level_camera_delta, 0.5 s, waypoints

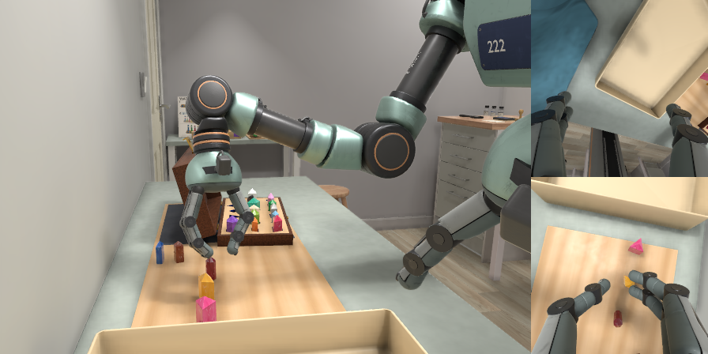R -73 249 634, 9 94 -34, -93 -5 -37, 25, tips 0 -21 146, 12 21 147, -12 20 146. L 161 159 254, -4 97 26, -64 -22 74, 126, tips 0 75 145, 12 -74 147, -12 -74 147. Base. Camera 348, 0 21 98, 100 0 0

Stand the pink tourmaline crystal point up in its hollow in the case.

R490516425496489493499t500500500i500500500m500499500 B500500500
